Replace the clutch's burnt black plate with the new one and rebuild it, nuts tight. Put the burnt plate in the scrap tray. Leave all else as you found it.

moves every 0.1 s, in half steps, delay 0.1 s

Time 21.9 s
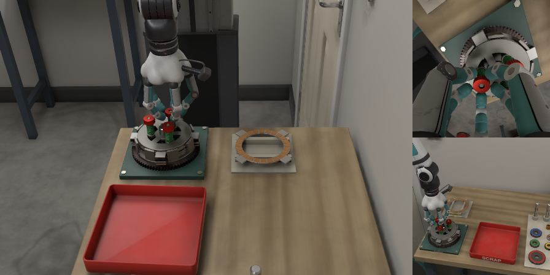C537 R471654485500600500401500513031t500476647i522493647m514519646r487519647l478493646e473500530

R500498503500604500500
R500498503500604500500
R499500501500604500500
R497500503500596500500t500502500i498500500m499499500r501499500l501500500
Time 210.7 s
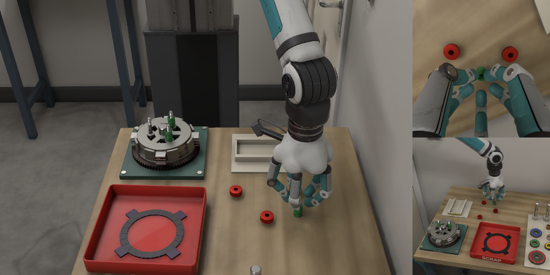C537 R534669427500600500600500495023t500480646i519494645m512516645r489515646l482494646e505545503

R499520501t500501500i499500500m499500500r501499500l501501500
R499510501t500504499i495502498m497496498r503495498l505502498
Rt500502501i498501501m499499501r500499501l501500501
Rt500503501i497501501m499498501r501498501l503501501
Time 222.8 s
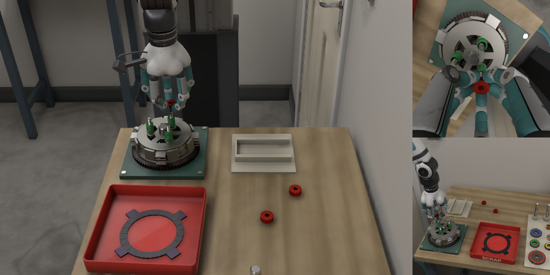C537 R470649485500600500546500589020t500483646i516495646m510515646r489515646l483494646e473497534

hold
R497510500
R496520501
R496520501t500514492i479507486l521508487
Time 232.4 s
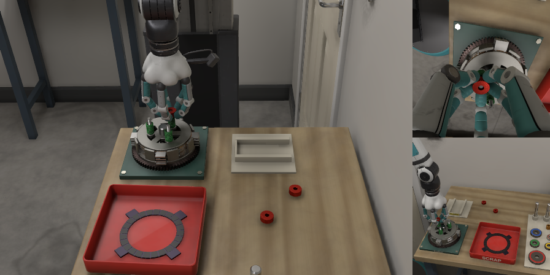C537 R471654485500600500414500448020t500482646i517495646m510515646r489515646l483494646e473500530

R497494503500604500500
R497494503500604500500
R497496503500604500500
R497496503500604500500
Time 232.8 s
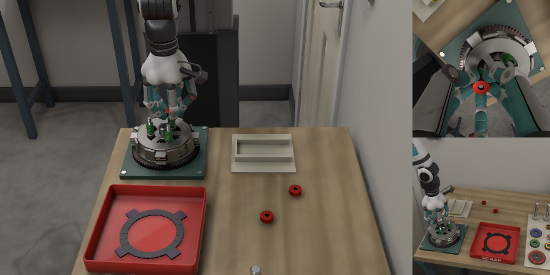C537 R471654485500600500401500515020t500482646i517494646m510514646r489515646l483494646e473500530

R499494501500604500500
R499494501500604500500
R499494501500594500500t500510495i485506492m490487491r508487492l515506491
R499494501500556500500t500503499i496502498m497496498r503496498l505502498
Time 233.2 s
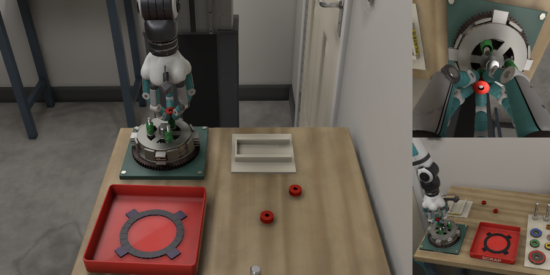C537 R470654485500600500449500586020t500482646i516495646m510515646r489515646l483494646e472500530

Rt500499500i501500500m500500499r500500499l500499500
R499496501m500501500r500500499l499500500
R497498503500488500500t500499499m500500499r500500499
R497500503500450500500i500500499m500500499r500500499l500500499
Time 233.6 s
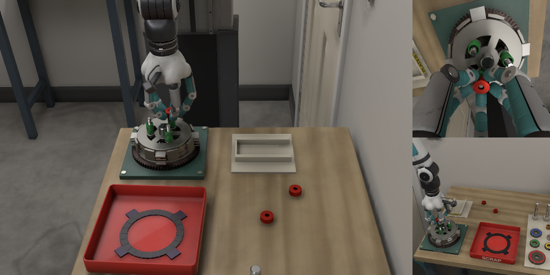C537 R470654485500600500462500593024t500481646i518494647m511516647r488517646l481493647e472500530

R500500503500414500500t500498499i502499499m501501499r499501499l498499499
R500498503500400500500t500498500i503499500m502502500r499502500
R497498503499396499500i502499500
R497498503499396499500i502499500m502502500l499500500
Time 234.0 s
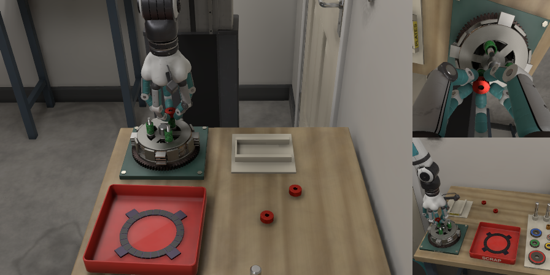C537 R470654485500600500420500560027t500479645i520494646m512517646r487517645l479493646e473500530

R499498501500396500500
R500498503500396500500t500499501
R500500503500396500500i501500501r500501501l499500501
R499500501500396500500t500499501
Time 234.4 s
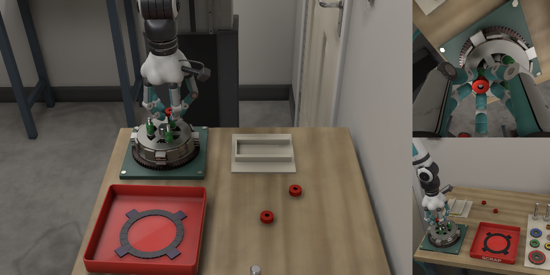C537 R470654485500600500403500475030t500478646i521493646m514519646r487518646l479493646e473500530

R499498501500396500500
R497498503500396500500
R497498503500396500500
R499498501500396500500
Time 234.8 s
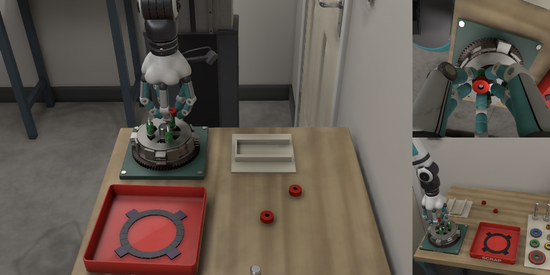C537 R470654485500600500442500419031t500477647i522493647m514519646r487519647l477493647e473500530

R499498501500396500500
R499498501500396500500
R499498501500396500500
R500498503500396500500
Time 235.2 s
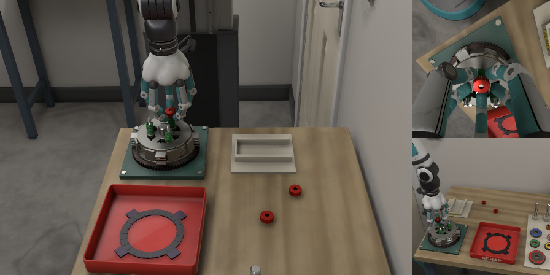C537 R470654485500600500517500401031t500477647i522493647m514519646r487519647l477493647e473500530

R500498503500396500500
R497498503500396500500
R497500503500396500500
R499500501500396500500
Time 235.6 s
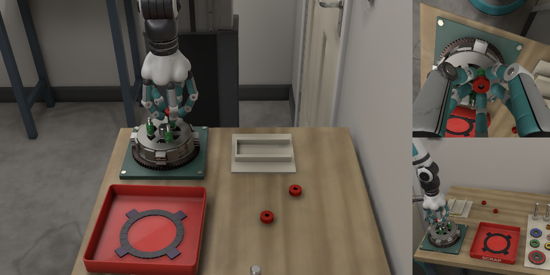C537 R470654485500600500582500443031t500477647i522493647m514519646r487519647l477493647e473500530

R499498501500396500500
R499498501500396500500
R500498503500396500500
R500498503500396500500
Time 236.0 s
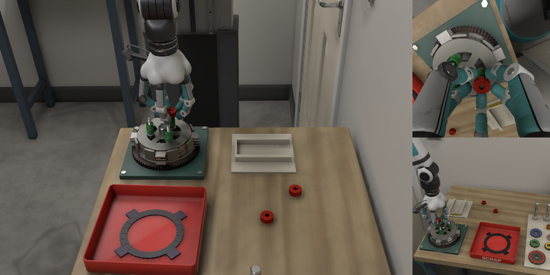C537 R470654485500600500596500529031t500477647i522493647m514519646r487519647l477493647e473500530

R497498503500396500500
R497498503500400500500t500502500i498500500r500499500l502501500
R499498501499432499500t500505500i495501500m498497501r502496500l505502500
Rt500506500i495502500r503496500l505502500
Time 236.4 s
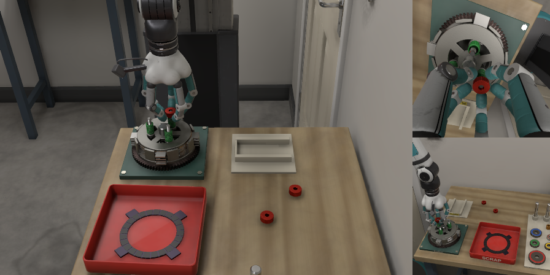C537 R470654485500600500551500586030t500478647i521493647m514519646r487519647l478493647e473500530

Rt500506500i495502500m497496501r503496500l506502500
Rt500502500i494502500m497495500r503495500l506502500
Rt500503498i496501498m498497498r502497498l503501498
Rt500509495i488504493m493490493r507490493l511503493
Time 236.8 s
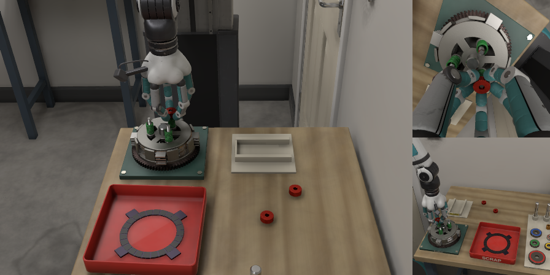C537 R470654485500600500546500589023t500482648i518494648m512516648r488516648l482494648e472500530

Rt500515492i481507487m488484488r512484488l519506487
Rt500518490i477508485m486481486r514481486l523507485
R498498504500504500500t500517490
R498498504500536500500t500516491r514481486
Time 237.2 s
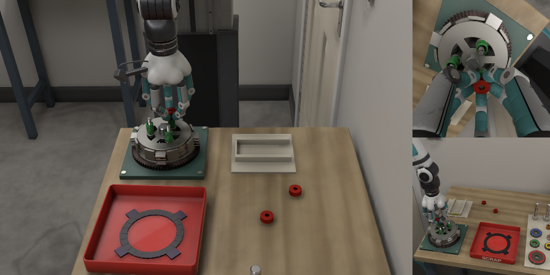C537 R470654485500600500547500588020t500483646i517495647m511515646r489515646l483495646e472500530

R500498503500576500500
R500498503500598500500
R500498503500604500500
R500498503500606500500
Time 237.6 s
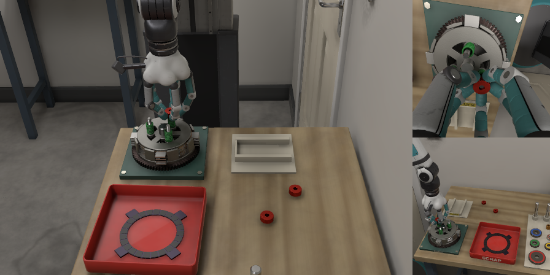C537 R470654485500600500588500548020t500483647i517494647m511515646r489515646l483495646e473500530

R499498501500604500500
R499498501500604500500
R499496501500604500500
R499496501499604499500
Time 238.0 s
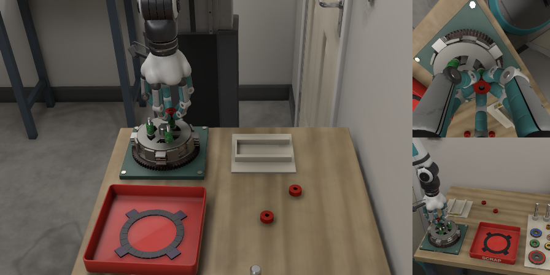C537 R470654485500600500596500471020t500483647i517494647m511515646r489515646l483495646e473500530

R499498501499604499500
R500496500500604500500
R500496500500604500500m485483486
R500496500500604500500
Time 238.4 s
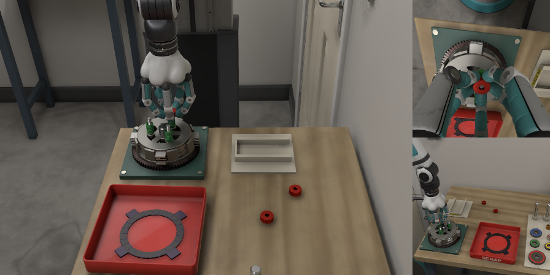C537 R470654485500600500555500417020t500483647i517494647m512515646r489515646l483495646e473500530

R499496501500606500500
R497496500499604499500
R497496500499604499500
R497496500500604500500
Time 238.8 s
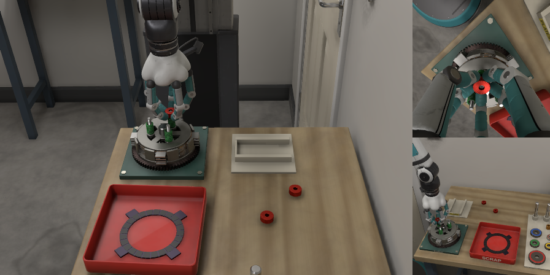C537 R471654485500600500479500402020t500483647i517494647m511515646r489515646l483495646e472500530

R497496500500604500500
R497496500499604501500
R497496500499604501500
R497496500500604500500
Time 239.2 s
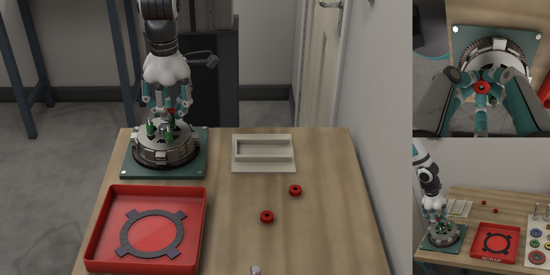C537 R471654485500600500411500455020t500483647i517494647m511515646r489515646l483495646e473500530

R496496501500604500500
R496496501500604500500
R496496501499604501500
R497496503499606501500
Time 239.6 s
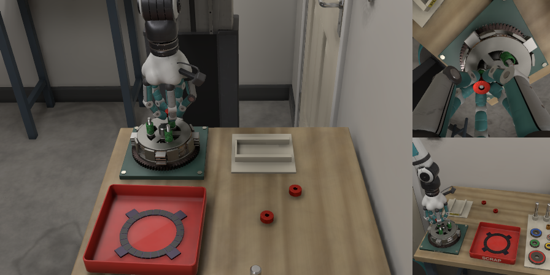C537 R471654485500600501403500523020t500483647i517494647m511515646r489515646l483494646e473500530

R497496503500606500500
R497496503500604500500
R497496503500580500500t500508496i488504494m492491494r508491494l511504494
R497496503500538500500t500501500i499500500m500499500r501500500l501500500
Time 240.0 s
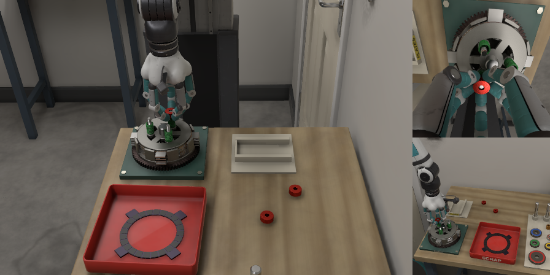C537 R471654485500600500449500586020t500483647i517494647m511515646r489515646l483494646e473500530

Rt500499500i501500500m500501500r500501500l499500500
R497498503500498500500m500501500
R497500503500474500500t500499499i501500499m500500499r500500499l500500499
R497500503500434500500m501501499r500500499l500500499
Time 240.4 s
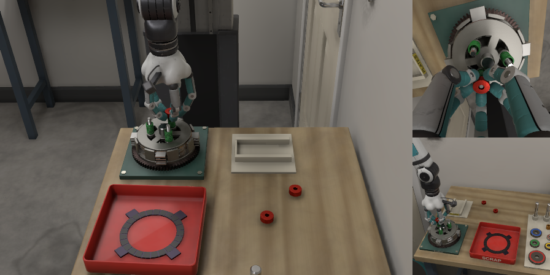C537 R470654485500600500463500593024t500481647i518493647m512516647r488517647l481494647e472500530

R498498504500406500500t500496499i504499499m503503499r498503499l497499499
R500498503500396500500r497504500l497499499
R499498501499396499500t500497499i503499500m501502500r498503500
R499500501499396499500t500498500r500501500
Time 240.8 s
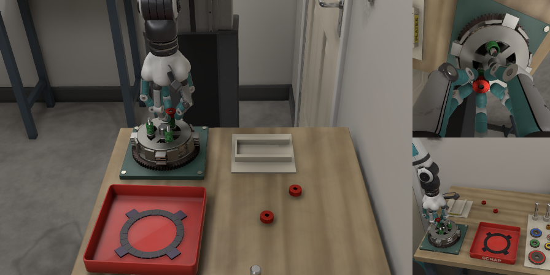C537 R470654485500600500416500554029t500478646i521493646m514518646r486518646l479493646e473500530

R497498503500396500500r501499500
R499498501500396500500t500500501m500500501
R499498501500396500500
R499498501500396500500
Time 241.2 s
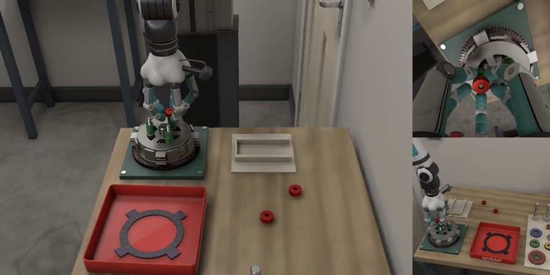C537 R470654485500600500405500468032t500476647i522493646m514519646r486519646l478492646e473500530

R499498501500396500500l500500501
R499498501500396500500
R497500503500396500500
R497500503500396500500
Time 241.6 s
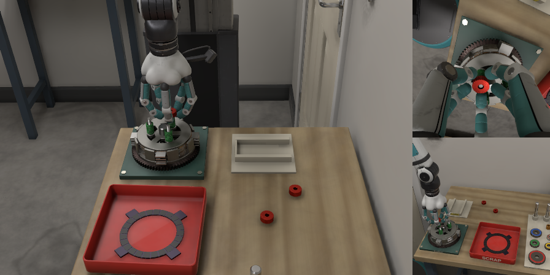C537 R470654485500600500457500410031t500476647i522493646m514519647r486519646l477492647e473500530

R500498503500396500500
R500498503500396500500
R499498501500396500500
R499498501500396500500
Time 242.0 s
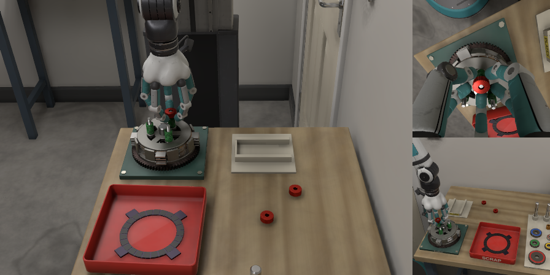C537 R470654485500600500525500403031t500476647i522493646m514519647r486519646l477492647e473500530

R499498501500396500500
R499498501500396500500
R497498503500396500500
R497498503500396500500
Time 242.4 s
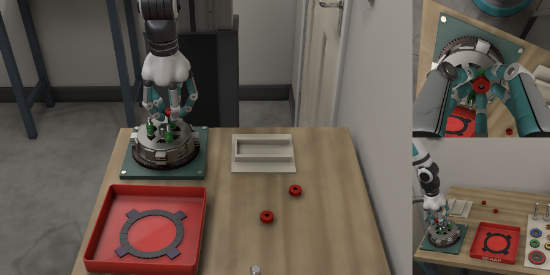C537 R470654485500600500591500459031t500476647i522493646m514519647r486519646l477492647e473500530

R499498501500396500500
R499498501500396500500
R500500503500396500500
R500500503500396500500
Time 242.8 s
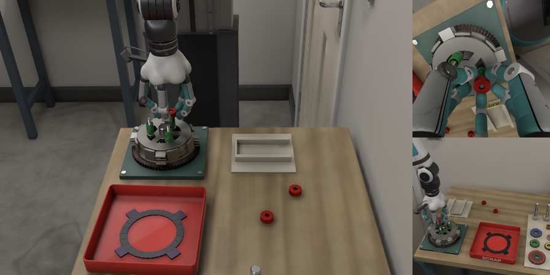C537 R470654485500600500596500527031t500476647i522493646m514519647r486519646l477492647e473500530

R499498501500396500500
R499498501500410500500t500503500i498501501m498498500r501498501l503501500
R497498503499450499500t500506500i496502501m497496500r503496501l505502500
Ri495502500m497495500r503496500l506502500
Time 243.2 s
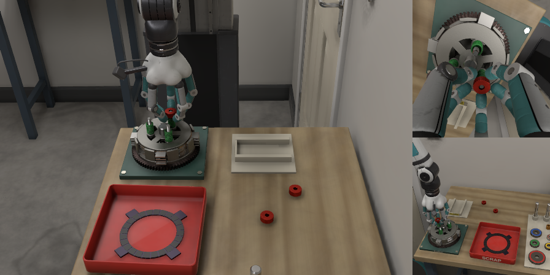C537 R470654485500600500552500585030t500477647i522493647m514519647r486519647l478492647e473500530

Rt500506499i494502499m497495499r504495499l506502499
Rt500501499i494502499m499499499r501498499l502501499
Rt500505498i494502497m496494497r505494497l507502497
Rt500511494i486504491m491487491r510487491l515505491
Rt500515492i481506488m488483488r513482487l520507488
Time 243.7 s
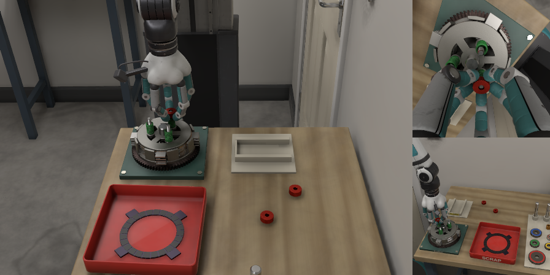C537 R470654485500600500546500589023t500481647i518494648m512516647r488516648l482494647e472500530

Rt500512494i484505491m490486491r511485490l517506490
R499498501500514500500
R499496501500552500500
R499496501500588500500i485506491m489487491l516505491
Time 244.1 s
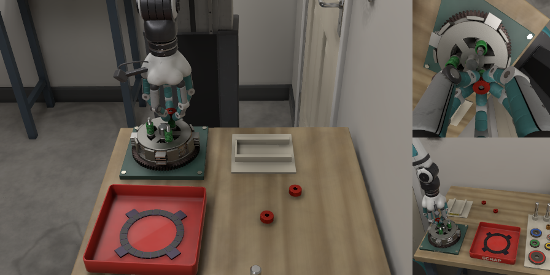C537 R470654485500600500555500584021t500483647i517494647m511515646r489515647l483495647e472500530

R499498501500602500500t500512493i483506490m488486490r511484490l517505490
R499498501500604500500t500515492i480507488m486483488r512482488l520506488
R499496501500604500500t500516491i478508486m485481486r514480486l522507486
R499496501500604500500r514480485
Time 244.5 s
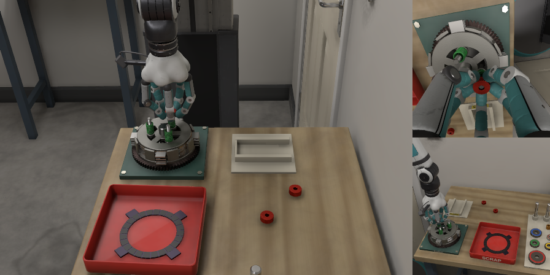C537 R470654485500600500595500532020t500483646i517494647m511515647r489515647l483494647e472500530

R499498501500604500500
R499496501500604500500
R499496501500606500500
R499496501500606500500
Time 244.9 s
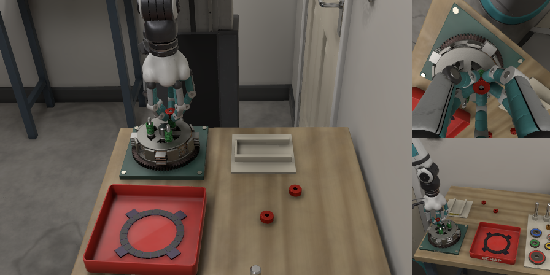C537 R470654485500600500589500455020t500483646i517494647m511515646r489515647l483494646e473500530

R499496501500604500500
R499496501499604499500
R499496501499604499500
R497496500500604500500
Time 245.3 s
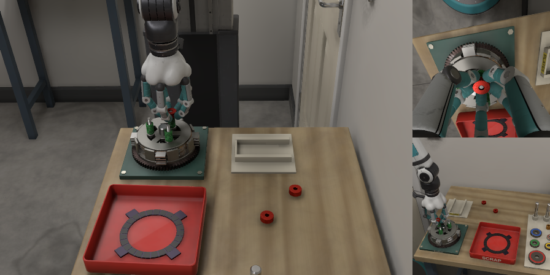C537 R470654485500600500520500402020t500483646i517494647m511515646r489515647l483494646e472500530

R497496500500604500500
R497496500500604500500
R497496500500604500500
R497496500500604500500
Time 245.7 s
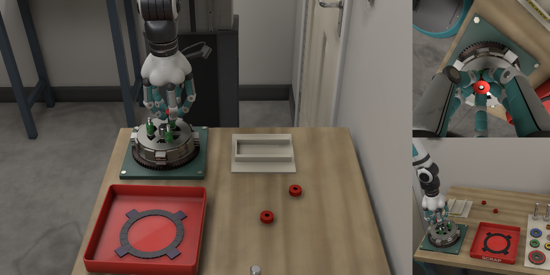C537 R471654485500600500452500412020t500483647i517494647m511515646r489515647l483494646e472500529

R497496500500604500500
R499496501499604501500i479509486m486482487
R497496503499604501500
R496496501500604500500
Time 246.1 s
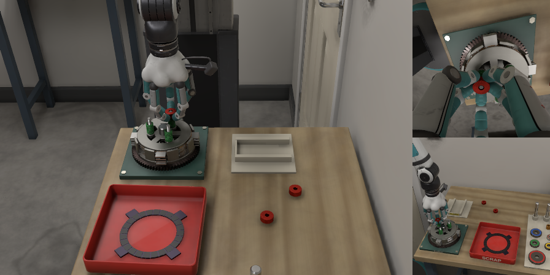C537 R471655485500600500402500482020t500483647i517495646m511515647r489515647l483494646e473500529

R496496501500604500500
R497496503500604500500
R497496503500604500500
R497496503500604500500
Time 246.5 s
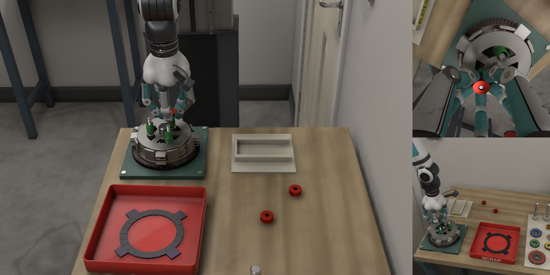C537 R471655485500600500418500557020t500483647i517495646m511515647r489515647l483494647e473500529

R497496503500600500500t500513493i483507489m488485489r511484489l518506490
R497496503499564501500t500505498i493503497m495494497r505494497l507502497
R497496503499522501500t500499500i501500500m501500500r499500500l500499500
Rm501500500
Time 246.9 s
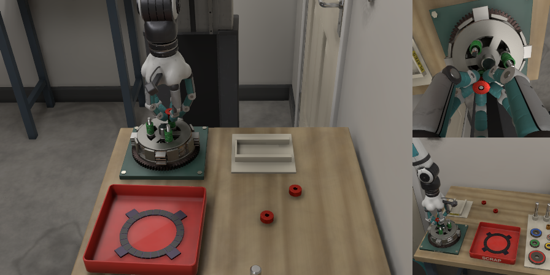C537 R470654485500600500463500593021t500482647i517494647m511515647r488515647l482494647e473500530

R497498503500494500500t500499499m500501499r500500499l500500499
R499500501500460500500i501500499m500501499r500500499l500500499
R499500501500420500500t500498499i502499499m501502499r499502499l498500499
R499498501500400500500t500496500i504498500m503503500r498504499l496499499
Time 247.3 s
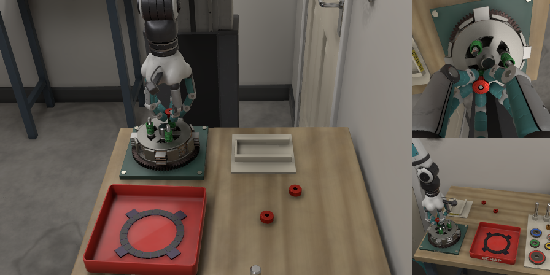C537 R470654485500600500452500588025t500480647i519494647m512516647r487516647l481493647e473500529

R498498504500396500500i503499500
R498498504500396500500m501501500r499502500
R499498501501396499500l499500500
R499498501501396499500r501500500
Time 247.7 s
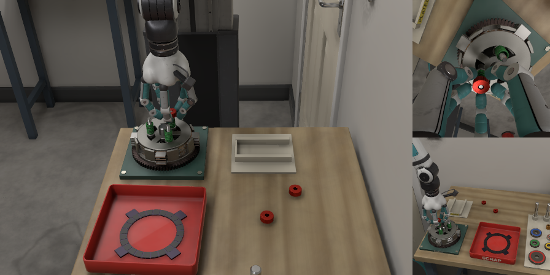C537 R470654485500600500402500519032t500476647i522493646m514519646r485520646l477492646e473500529

R499500501500396500500
R497498503500396500500
R497498503500396500500
R499498501499396499500
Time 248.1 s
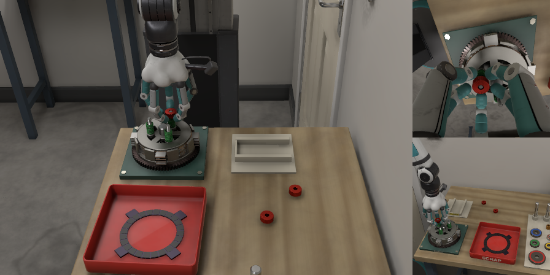C537 R470654485500600500413500451032t500476647i522493646m514519646r486520646l477492646e473500529

R500498503500396500500
R499498501500396500500
R499500501500396500500
R499500501500396500500
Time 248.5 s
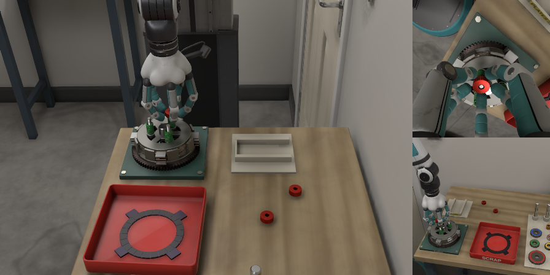C537 R470654485500600500474500404032t500476647i522493646m514519646r486520646l477492646e473500530

R500498503500396500500
R499498501500396500500
R499498501500396500500
R497498503500396500500
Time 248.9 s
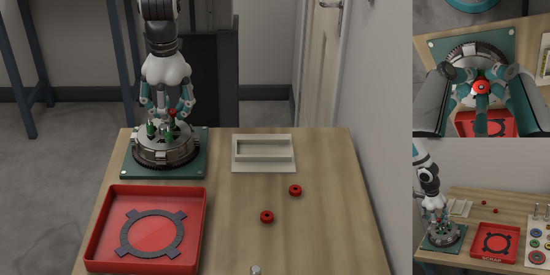C537 R470655485500600500559500419032t500476647i522493646m514519646r486520646l477492646e473500529

R497498503500396500500
R499498501500396500500
R500498503500396500500
R500498503500396500500
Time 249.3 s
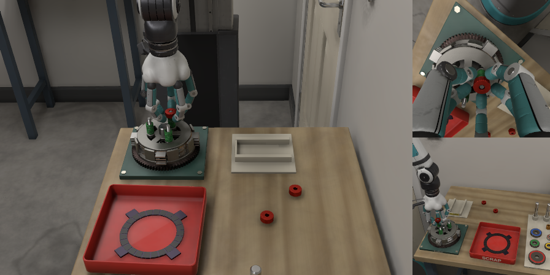C537 R470654485500600500597500476032t500476647i522493646m514519646r486520646l477492646e472500529

R499498501500396500500
R499498501500396500500
R497500503500396500500
R497500503499396499500l499500500
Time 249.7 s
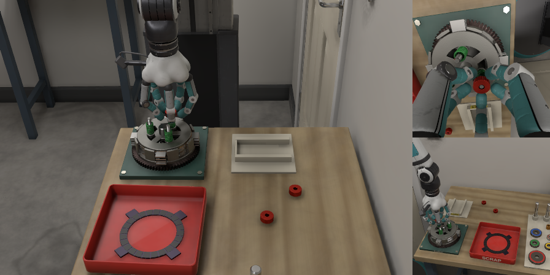C537 R470654485500600500585500552032t500476647i522493646m514519646r486520646l477492646e473500529

R499498501499424499500t500504500i497501500m498498500r502497500l503501500
R499498501500468500500t500505500i496501500m497497500r502496500
Rt500505500i496501500m497497500r502496500l504502500
Rt500505500i496501500m497496500r503496500l504502500
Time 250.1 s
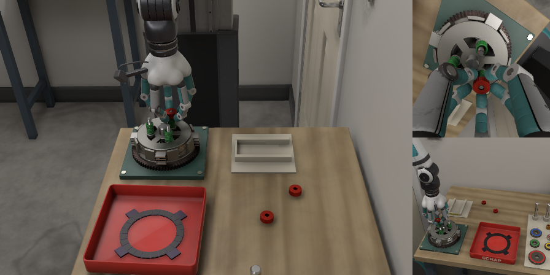C537 R470654485500600500546500589027t500479647i520493646m513517646r487518646l479493646e472500529

Rt500501500i496502500m499498500r501500500l504502500
Ri500501500m501500500l504501500
Rt500505497i494502496m496494496r504494496l505501497
Rt500512494i486504492m491487492r509487492l513504492
Rt500517491i478507487m486481487r513481487l520506487
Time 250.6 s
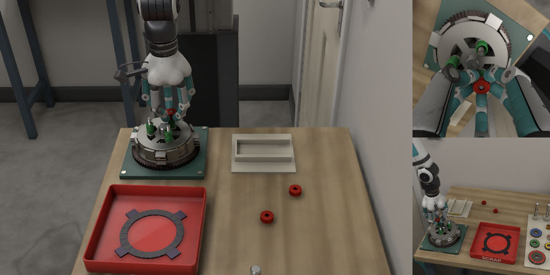C537 R470655485500600500546500589022t500482646i517494646m511515646r489516646l482494646e472500529

R500496503500528500500t500515492i480506488m487483488r512483488l518506489
R500496503500570500500t500514492i482506489m489485489r511484489l516505490
R499496501500596500500t500513493i484506490m489486490r510486491l515504491
R499496501500604500500t500512494i485506491m490487491r509486492l515504492
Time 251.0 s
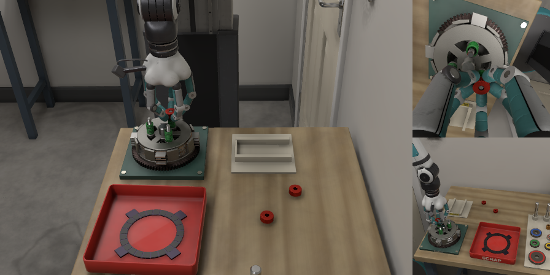C537 R470655485500600500580500560020t500483646i517494646m511514646r490516646l482495646e472500529

R499496501500606500500m490488491r508486492l514503492
R499496501500606500500i486506492m489488492
R499496501500604500500t500511494m489489492r507486492l514502493
R499496501499604501500
